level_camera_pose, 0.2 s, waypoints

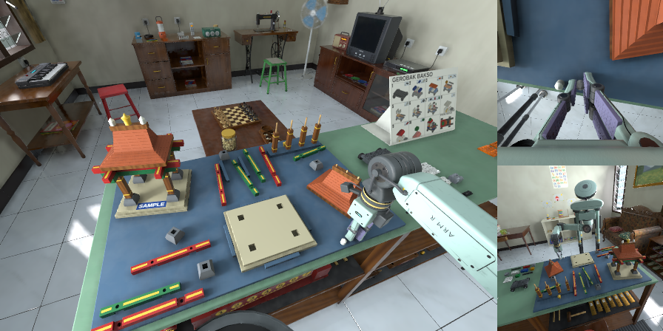R 298 534 314, 0 100 0, 86 0 51, 11. Base. Camera 567, 0 66 75, 100 0 0
R574634329500600500586500551011 B500500500

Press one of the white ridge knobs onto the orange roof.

R574633329500600500586500551000
